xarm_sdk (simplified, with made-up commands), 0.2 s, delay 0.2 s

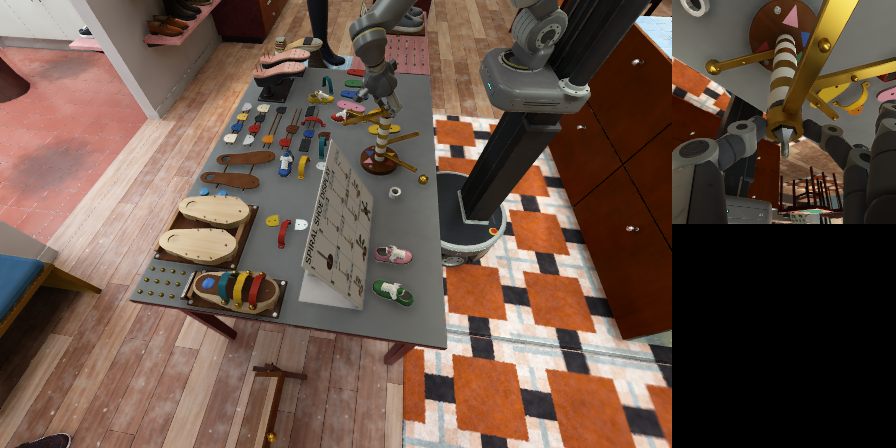R 520 186 261, -30 -26 -92, 63 -78 1, 35, tips 0 -30 175, 30 108 170, 0 29 177, -30 95 176. Base. Camera 616 1067 858, 6 -54 -84, -100 -8 -1
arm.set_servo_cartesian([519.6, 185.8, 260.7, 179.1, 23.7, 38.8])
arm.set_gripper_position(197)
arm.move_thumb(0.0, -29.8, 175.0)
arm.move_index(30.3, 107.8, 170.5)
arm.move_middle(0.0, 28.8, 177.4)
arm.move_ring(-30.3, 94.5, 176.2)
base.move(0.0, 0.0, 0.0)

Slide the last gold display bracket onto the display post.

arm.set_servo_cartesian([519.7, 185.1, 250.9, 179.1, 23.5, 38.8])
arm.set_gripper_position(113)
arm.move_thumb(0.0, -1.4, 163.2)
arm.move_index(30.3, 108.0, 170.4)
arm.move_middle(0.0, -15.3, 156.5)
arm.move_ring(-30.3, 94.3, 176.3)
